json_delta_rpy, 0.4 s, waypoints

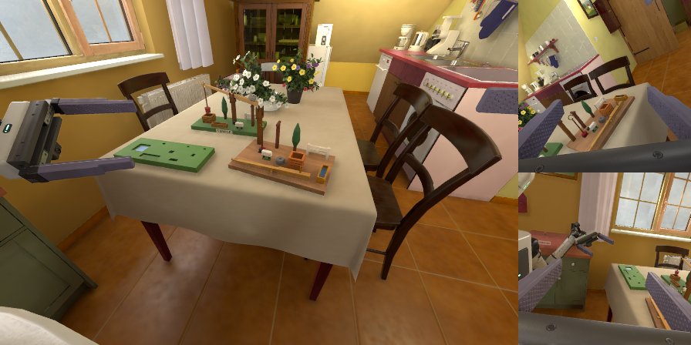R 373 -113 356, -1 100 -7, 100 1 0, 128. L 361 394 261, 67 -74 -7, -70 -59 -40, 128. Base. Camera 148 35 419, 74 32 -60, 40 -92 0

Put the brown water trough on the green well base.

{"right": {"position": {"x": 1.7, "y": 0.0, "z": -0.8}, "rotation": {"roll": 0.0, "pitch": 0.1, "yaw": 0.1}}, "left": {"position": {"x": 1.5, "y": 0.0, "z": -0.9}, "rotation": {"roll": 0.0, "pitch": 0.1, "yaw": -0.1}}, "base": {"forward": 97.4, "left": 0.9, "turn_left": 1.0}}
